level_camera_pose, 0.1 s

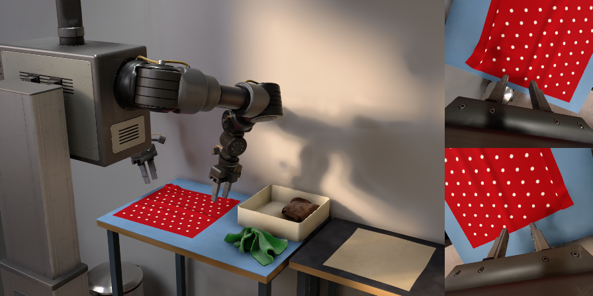R -16 765 1745, -22 97 11, 69 8 72, 44. L -276 765 1914, 24 96 -15, -39 -5 -92, 44. Base. Camera 1640, 0 32 95, 100 1 0
R496691686478597511569508572044 L431691728524596485461495408044 B500500500

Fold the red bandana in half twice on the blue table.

R494695684485598509560502580044 L430695725515598490451499413044
